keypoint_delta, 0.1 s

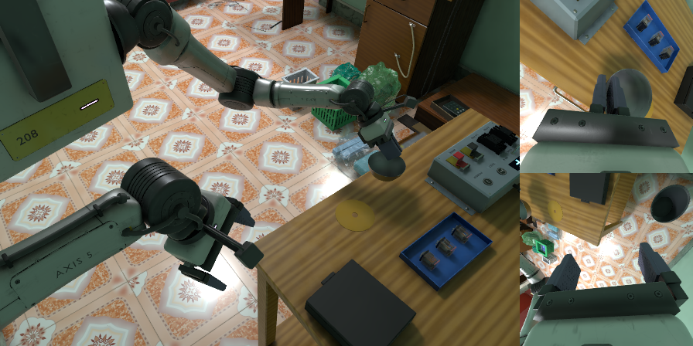R -50 536 327, 39 91 12, -40 29 -87, 94. L 344 750 748, 58 68 -44, -40 -24 -89, 7. Base. Camera 849, 0 74 67, 100 0 0

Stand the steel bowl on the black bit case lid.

R500500500 L496495467490501495490499485 B500500500
